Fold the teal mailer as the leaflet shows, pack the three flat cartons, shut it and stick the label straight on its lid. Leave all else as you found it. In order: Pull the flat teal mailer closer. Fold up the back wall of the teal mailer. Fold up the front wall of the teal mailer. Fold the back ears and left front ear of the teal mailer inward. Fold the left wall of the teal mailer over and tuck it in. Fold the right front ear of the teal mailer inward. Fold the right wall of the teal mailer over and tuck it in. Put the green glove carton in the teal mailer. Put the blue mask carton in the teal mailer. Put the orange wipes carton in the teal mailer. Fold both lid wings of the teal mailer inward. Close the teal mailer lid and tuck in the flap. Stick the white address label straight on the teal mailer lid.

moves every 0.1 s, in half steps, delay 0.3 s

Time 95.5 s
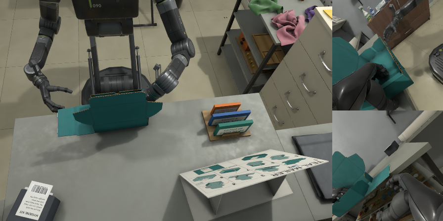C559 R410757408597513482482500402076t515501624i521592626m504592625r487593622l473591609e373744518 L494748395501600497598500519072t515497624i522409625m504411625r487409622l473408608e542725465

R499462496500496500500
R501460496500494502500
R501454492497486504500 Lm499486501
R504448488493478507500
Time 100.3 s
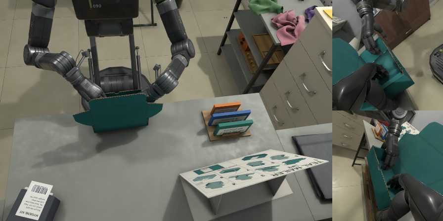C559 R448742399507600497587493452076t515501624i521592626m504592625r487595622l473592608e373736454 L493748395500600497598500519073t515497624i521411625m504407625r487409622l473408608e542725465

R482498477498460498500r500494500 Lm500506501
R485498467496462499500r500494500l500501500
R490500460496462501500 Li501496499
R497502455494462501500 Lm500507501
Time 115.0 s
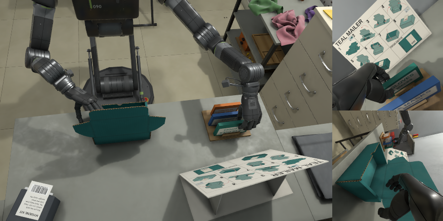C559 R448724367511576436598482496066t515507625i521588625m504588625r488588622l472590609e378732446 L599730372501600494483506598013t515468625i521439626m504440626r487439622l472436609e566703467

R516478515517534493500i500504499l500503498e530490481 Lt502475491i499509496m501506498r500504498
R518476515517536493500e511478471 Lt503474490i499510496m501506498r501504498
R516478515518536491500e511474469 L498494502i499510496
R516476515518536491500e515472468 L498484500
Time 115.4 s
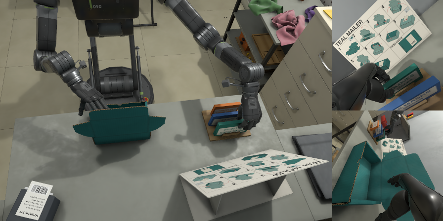C559 R452720370501583444593479470096t515489623i521603625m504606625r487606622l472603603e387733445 L599730372501600494483506598011t515468625i521442625m504442625r487443623l472443609e566702467

R518478515518534491500e514468464 L498468498l501503499
R516476515518534491500e509458459 L499446496500498500500t502476491
R516476515518536491500e509454459 L498426498
R514476514518536491500e513452460 L496404499
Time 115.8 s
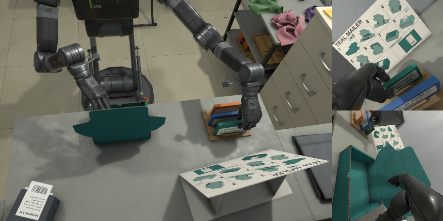C559 R456715374493590457579479443096t515488623i521606624m504606625r487607622l473601604e391727437 L599729372501600495484505599010t515466625i520442625m504442626r488443622l472444610e566701466

R516478515518536491500e514450462 L489396502498500500500i500512496r500502499l500501500
R516478515520534491500e516448462 L456414507490500498500
R516476513520534491500e518446464 L419446513480500497500t500477491i500514495m500506497
R514478512518536491500e520448467 L394482519472502495500
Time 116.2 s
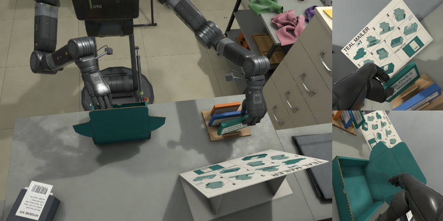C559 R459712376490594469564482425096t515488623i521606624m504606625r487607622l473601604e392720431 L599717371501600495483505598009t517465624i520440625m504442626r488444621l473446609e567696464

R514476514518536491500e519446469 L385492520468502495500
R514478514517534493500e519446473 L381502519470502497500
R514478514518534491500e520444475 L379504519468504497500
R514478512518534491500e520446479 L387510522466508498500
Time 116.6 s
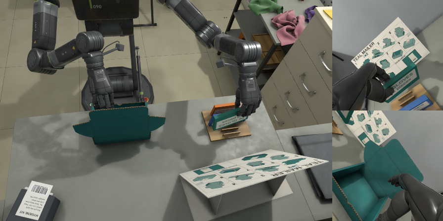C559 R463708379490598484542489410096t515488623i521606624m504606625r487607622l473601604e395709424 L586704373504598483484518597009t517465624i521440626m504442626r488444621l473446609e567702469

R512478514518536491500e519446481 L395514525465514500500t499478491
R514476514518536491500e517442481 L413518526465518502500
R512480514517534493500e511440482 L425520526467522503500
R507486507511522496500e504456488 L437522528469524503500
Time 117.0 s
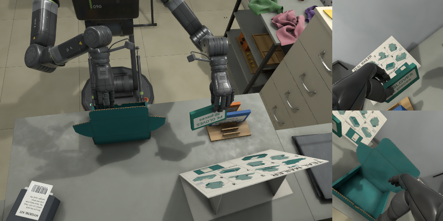C559 R466704382494600498519499402096t515488623i521606624m504606625r487607622l473602604e399699419 L563705376505592461487539591009t517465624i521440626m504442626r488444621l473446609e564717479

L441520527469526503500
L441524527467526503500l501501500
L443522525467524503500
R498498502 L441522525467524503500
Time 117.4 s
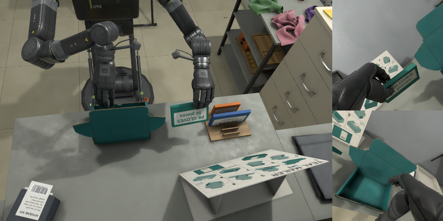C559 R469701385500600510497510400096t515488623i521606624m504606625r487607622l473602604e401688416 L548709380497580441498559580009t516465624i521440626m504442626r488444621l473446609e559728492

L439522526467524503500
L427520526465518502500t498478492m500506498
L413516524463510502500
L395508519463502502500
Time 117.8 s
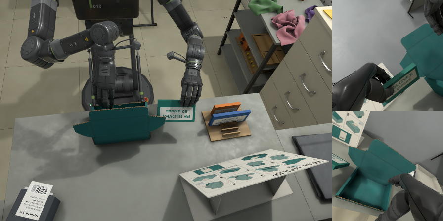C559 R469701385500600510497510401096t515488623i521606624m504606625r487607622l473602603e401687416 L536713384484565426510576564009t516465624i521440626m504442626r488444621l473446609e557733505

L390500516465494502500
L388496514469486501500
L389494512471482501500
Rl499502499 L389492510471482501500
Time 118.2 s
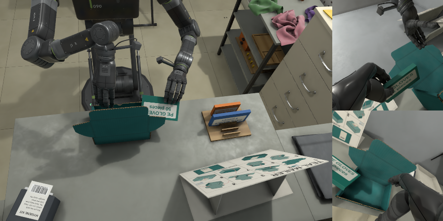C559 R469701385500600510497510401096t515488623i521606624m504606625r487607622l473602603e401688416 L520716389477545414513589543009t516466625i521441626m504442626r488444621l473446609e552737513

R500502502 L393494511471482501500
R500526502e484500499 L391494510471482501500
R500548502e472500497 L397496509473482502500e405504497
R498540502e476498498 L432494505482490501500e446502493
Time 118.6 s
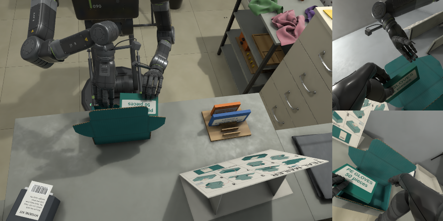C559 R469701385500600510497510401096t515488623i521606624m504606625r487607622l472603603e401688416 L495714391489523403508597523009t516466625i521441626m504442626r488444621l473446609e515750515

L473498502492496501500e483500495
Lt497477491r500501500l501501499e500500498
hold
L502498502
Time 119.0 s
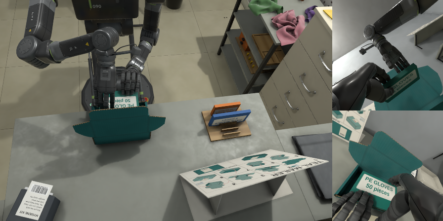C559 R469708385500600510497510401096t515488623i521606624m504606625r487607622l472604602e397688416 L479713392498509400506599509009t516466625i521441626m504442626r488444621l473446609e502751515

hold
hold
L500500500
L502500500
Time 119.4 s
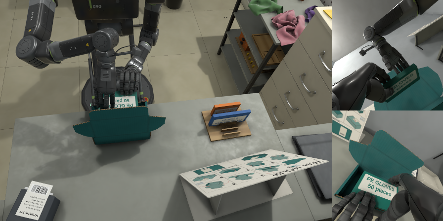C559 R469708385500600510497510401096t515488623i521606624m504606625r487607622l472604602e397687416 L479713392499508400505600508009t515466625i521441626m504442626r487443622l473445609e502751515

hold
hold
L500498502t498478491r500503499l500501500
hold
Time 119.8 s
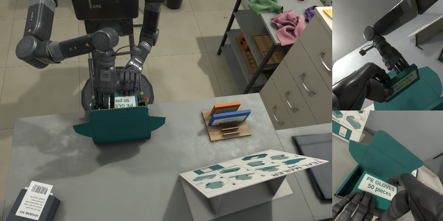C559 R469708385500600510497510401096t515488623i521606624m504606625r487607622l472604602e397687416 L479713392498508400505600508009t515466625i521441626m504442626r487443622l473445609e502751515

hold
hold
hold
hold
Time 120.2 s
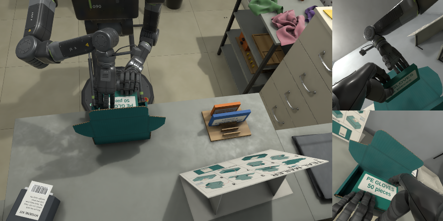C559 R469708385500600510497510401096t515488623i521606624m504606625r487607622l472604602e397687416 L479713392498508400505600508009t515466624i521441626m504442626r487444622l473445609e502751515

hold
hold
hold
hold
hold
hold
Lm501505498l501502499
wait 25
Lt497478492r501503499
hold
hold
hold
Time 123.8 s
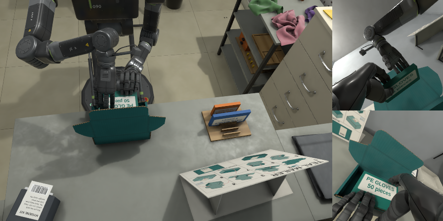C559 R469708385500600510497510401096t515488623i521606624m504606625r487607622l472604602e397687416 L479713392498508400505600508009t515466624i521441626m505442626r487444622l473446609e502751515

hold
hold
hold
hold
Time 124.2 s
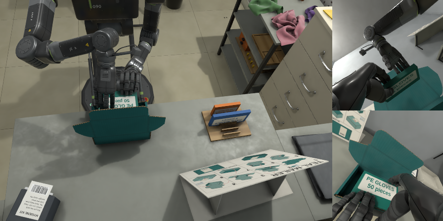C559 R469708385500600510497510401096t515488623i521606624m504606625r487607622l472604602e397687416 L479713392498508400505600508009t515466625i521441626m505442626r488444622l473446609e502751515

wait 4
L501498504500510498500
R500500502 L505498509499518496500
R500506502 L506498511497524493500
R502516502e490498500 L506498511497524493500
R500526502e484492497 L503498507499516496500
R498528502e482488497
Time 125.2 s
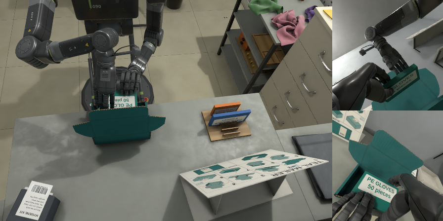C559 R469708385500600510497510401096t515488623i521606624m504606625r487607622l472604602e397687416 L479714393491508401508599507009t515466625i521441626m505442626r488444622l473446609e508751514

R498518502e488494498 L498498502
Re496494499
R500498502
hold
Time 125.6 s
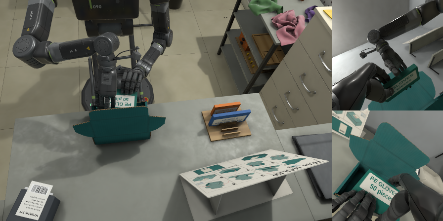C559 R469713385500600510497510401096t515488623i521606624m504606625r487607622l472604602e395687415 L480714394482507402511599505009t515466625i521441626m505442626r488444622l473446609e520750512

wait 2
Ll502501499
hold
Rt500509502i500496501m500496500r500496500l500497502
Rt500511502i500491501m500490500r500490500l500493504 Ll501500500
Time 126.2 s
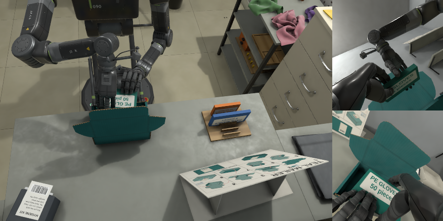C559 R469714385500600510497510401096t515488623i521606624m504606625r487607622l472604602e394686415 L480714394482507402511599505009t515466625i521441626m505442626r488444622l473446609e520750512

Rt500509501i500488501m500488500r500489500l501491505
Rt500503500i500495500m500495500r500491500l500496502
Rt500506501m501500500r500501500l500497501
R500498502t500517502i500495501m500499500r501500500 Lt498478491l499500500
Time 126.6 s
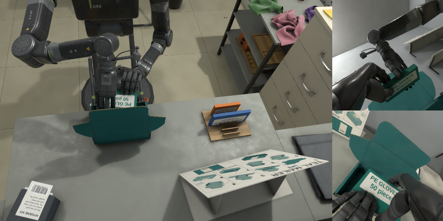C559 R469714385500600510497510401092t515494624i521601625m504601625r488602622l472601604e394686415 L480714394482507402511599505009t515466625i521441626m505442626r488444622l474445608e520750512

Rt500526502i500490502m500495500r500499500
Rt500526501i500488502m500493500
Rt500525501i500486502m500491501r500496501l500499501
Rm500491500
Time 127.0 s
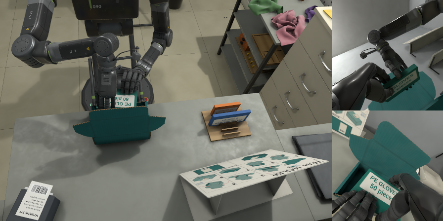C559 R469714385500600510497510401087t515496624i521597625m504598625r488599622l472595607e394686415 L480713394482507402511599505009t515466625i521441626m505442626r488444622l474445609e520750512

hold
Rr500497500
hold
Lt498480493i499512495m500504498l500501500
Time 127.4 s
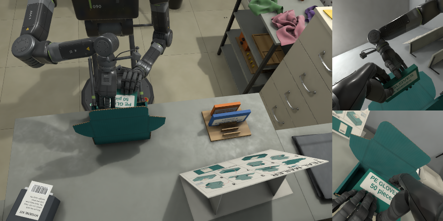C559 R469714385500600510497510401085t515498625i521597626m504598625r488598622l472594608e394686415 L480714394482507402511599505009t515466624i521441626m505442626r488444622l473445609e520750512

Lt499491497i500506498m500502499r500501500
Lt500501500i500499500m500499500r500499500l500499500
Ll500498500
Lt500501500i500498500m500498500r500498500l500497500
Lt500501500i500498500m500498500r500497500l500497500
Lt500503500i500496500m500496500r500496500l500496500
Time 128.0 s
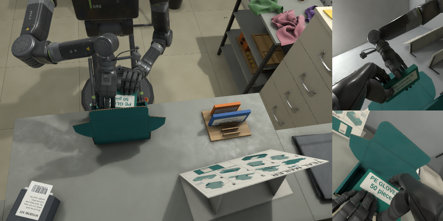C559 R469714385500600510497510401084t515498625i521596626m504597625r488598622l472594608e394686415 L480713394482507402511599505013t516468625i521440626m504441626r488443622l473444609e520750512

Lt499509500i500492500m500490500r500489500l499489500
Rt501525500r500496501 Lt499507500r500491500l499488500
Lt500504500r500493500l499491500
Ll500496500
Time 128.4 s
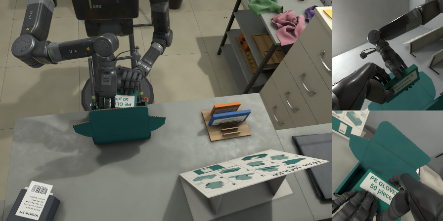C559 R469714385500600510497510401084t515498625i521597626m504597625r488598622l472594608e394686415 L480713394482507402511599505022t515472625i521435626m504436626r488437622l473438609e520750512

Lt500499500
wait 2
Rt500524500r500497500
L509496518
L526492539
L549492545504502499500
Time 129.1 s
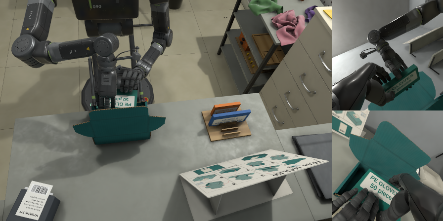C559 R469714385500600510497510401083t516499625i521597626m504597625r487598622l472594608e394686415 L480713394482507402511599505030t515476625i521431626m504430626r488430622l473429609e520750512

R500498502 L569494534511504498500
R504518487496492499500 L584498506520506499500
R511548467490484498500 L595504479529508499500
R514572454488480498500 L602504460533508499500
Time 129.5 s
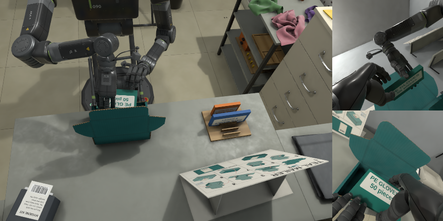C559 R469714385500600510497510401083t516499625i521597626m504597625r487598622l472594608e394686415 L486713400481509402511599507030t515476625i521431626m504430626r488430622l473429609e525749518

R514576454486480498500 L604506456533510497500
R509576467488484498500 L602504456533508497500
R505578485t499524500m501493500r501496500e494534511 L602502458535506498500
R501580496e496534512 L596496461537498498500
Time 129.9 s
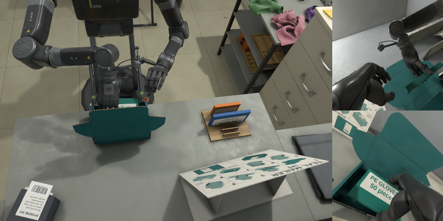C559 R471726377500600503509503400083t516499625i521597626m504597625r487598622l472594608e393692417 L508715395475531408514595528030t515476625i521431626m504430626r488430622l473429609e548740517

R498576500e498532512 L589488464537492498500
R496562501 L574482468535486498500
R496542501 L563476472533480497500
R498520502 L555476477531478497500
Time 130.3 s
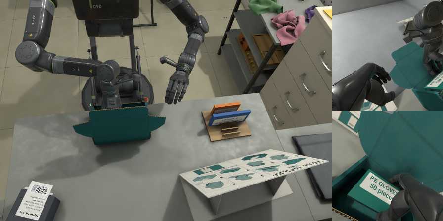C559 R472740374500600500513500401083t515498624i521597626m504597625r488598621l472594608e392697419 L526716387474550418515586548030t515476625i521431626m504430626r488430622l473429609e563728512

L553472476531476495500e483508444
R500500502500498500500 L553472476531476495500
L550474478531474495500
L552476478531476495500
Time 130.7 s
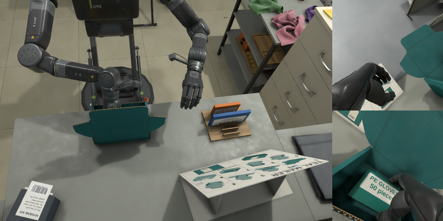C559 R472748374500600500513500401083t515498624i521597626m504597625r488598621l472594608e392701420 L541712381486570430508571570030t515476625i521431626m504430626r488430622l473429609e563727501

L555476477531476497500
L562480482531478497500
L571486489533480497500
L585494500535484500500
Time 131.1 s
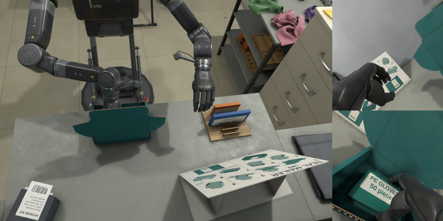C559 R472748374500600499513499401083t515498624i521596626m504597625r488598621l472594608e392701420 L552708377499584446496554584030t515476625i521431626m504430626r488430622l473429609e564722489

L596504510534490502500
Ri499488501r500495501 L604512519532494503500
L606516523530496503500
L602520523530496503500
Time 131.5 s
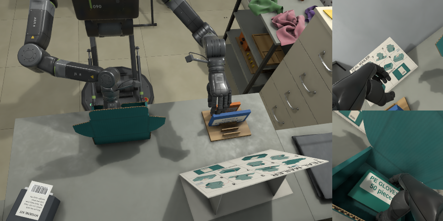C559 R472748374500600499513499401083t515498624i521596626m504597625r488598621l472594608e392701420 L567708376504593465487536593030t515476625i521431626m504430626r488430622l473429609e568714482

L600522522528498503500
L578536519522498504500
L550554514514498502500
L519550507
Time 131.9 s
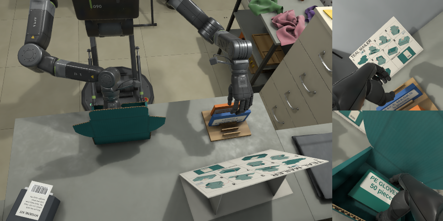C559 R472748374500600499513499401083t515498624i521596625m504597625r488598622l472594608e392701420 L590713381502599488484512598030t515476625i521431626m504430626r488430622l473429609e573703479

L506524503502500498500
hold
hold
hold
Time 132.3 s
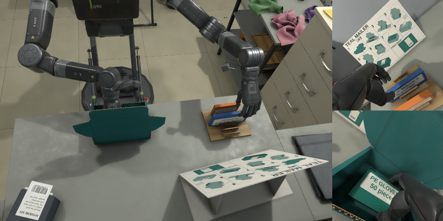C559 R472748374500600499513499401083t515498624i521596625m504597625r488598622l472594608e392701420 L598721383500600495483505598030t515476625i521431626m504430626r488430622l473429609e573702479

hold
hold
L496496501
hold
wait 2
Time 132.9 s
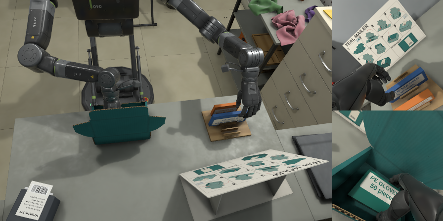C559 R472748374500600499513499401083t515498624i521596625m504597625r488598622l472594608e391701420 L598721383501600495483505598030t515476625i521431626m504430626r488430622l473429609e573702479

Rt500516501i500492501m500495500r500497500 L498524502500498500500
Rt500504500i500498500m500499500r500499500 L500548502500496500500
Rt500499500i500501500m500501500r500501500l500501500 L499556504
R498494502t500499500i500501500m500502500r500502500l500502499 L500538502
R498466502t500499500i500502500m500503500r500502500l500502499 L498520502
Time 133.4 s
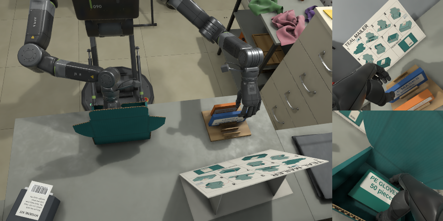C559 R472748374500600500513500401084t515498624i521597625m504597625r488598622l472594608e391701420 L597723383501600495483505598030t515475625i521431626m504430626r488430622l473429609e573703479

R498434500i500502500m500503500r500503500l500503499
R498414500t500497500i500501501m500504500r500504500l499507497
R498418502t500496500i500503500m500502500r500502500l499507497
R498446502i500501500l500505497
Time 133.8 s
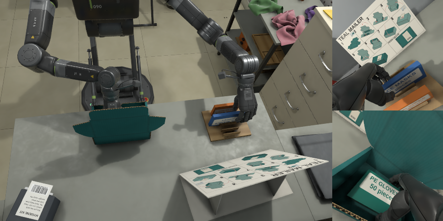C559 R472746375500600500513500401089t515495624i521599625m504600625r488600622l473593608e391701420 L598732383501600495481505598030t515476625i521431626m504430626r488430622l473429609e572707481

Rm500500501 L498498502
hold
Rl499503499
hold
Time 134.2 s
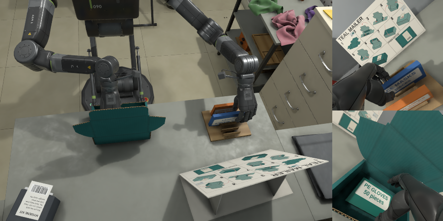C559 R472731374500600500514500401096t515491624i521600626m504603625r488603622l473600605e392694418 L598732383501600495481505598030t515476625i521431626m504430626r488430622l473429609e572707481

R497478506500502500500t500498500i500505499m500503500r500503500l499505497 Lt500493500i500506500m500506500r500506500l500505500
R496442513502506500500i500505498e506468491
R492408521506512501500l500502499e510450486 Lt500493499i500506499m500506499r500506500l500505500
R489394531510516500500t500499500r500501500l500500501e516446486 Lt500494499i500506499m500507499r500506500l500504500
